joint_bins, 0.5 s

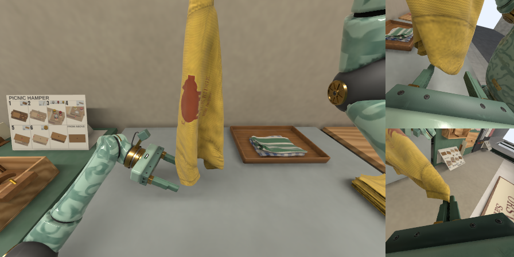R joints 119 6 -21 80 120 -129 -75, 487 -20 1431, 48 74 -46, -43 66 62, 3. L joints 42 25 -23 111 131 -100 -17, 430 43 973, -19 -92 -36, -98 20 1, 71. Torso joints 254. Base. Head 0 34. Camera 190 0 1307, 82 0 -57, 0 -100 0

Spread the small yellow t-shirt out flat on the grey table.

128 128 128 128 128 128 128 4 125 116 121 129 112 133 128 165 128 128 128 128 128 128
